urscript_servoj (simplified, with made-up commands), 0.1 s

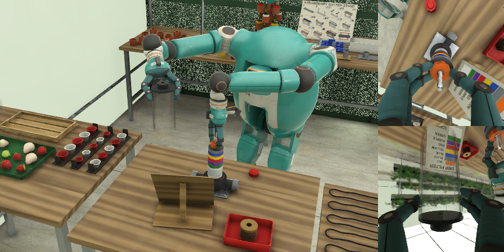R joints 88 45 -39 67 91 -58 -107, 700 -64 383, 53 68 -50, -79 61 -1, 72, tips 0 -46 146, 12 43 147, -12 43 147. L joints 102 34 -74 58 -85 92 93, 590 88 200, 0 -1 -100, 67 74 0, 29, tips 0 23 145, 12 -23 146, -12 -22 146. Torso joints 473. Base. Camera 1661 782 975, -69 -53 -49, -61 79 1
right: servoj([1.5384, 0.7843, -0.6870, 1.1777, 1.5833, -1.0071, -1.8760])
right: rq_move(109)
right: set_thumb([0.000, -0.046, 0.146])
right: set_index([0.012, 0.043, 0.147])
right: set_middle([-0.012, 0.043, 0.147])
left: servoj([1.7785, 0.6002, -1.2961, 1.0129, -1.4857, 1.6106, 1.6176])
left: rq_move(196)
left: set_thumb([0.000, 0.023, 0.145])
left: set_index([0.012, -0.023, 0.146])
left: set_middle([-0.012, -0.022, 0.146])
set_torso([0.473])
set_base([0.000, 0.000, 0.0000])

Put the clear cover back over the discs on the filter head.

right: servoj([1.5379, 0.7861, -0.6871, 1.1818, 1.5825, -1.0067, -1.8732])
right: rq_move(139)
right: set_thumb([0.000, -0.020, 0.142])
right: set_index([0.012, 0.023, 0.144])
right: set_middle([-0.012, 0.023, 0.144])
left: servoj([1.7724, 0.6008, -1.2853, 1.0173, -1.4920, 1.6179, 1.0973])
left: rq_move(225)
left: set_thumb([0.000, 0.001, 0.135])
left: set_index([0.012, -0.005, 0.140])
left: set_middle([-0.012, -0.005, 0.140])
set_base([0.000, 0.000, 0.0001])
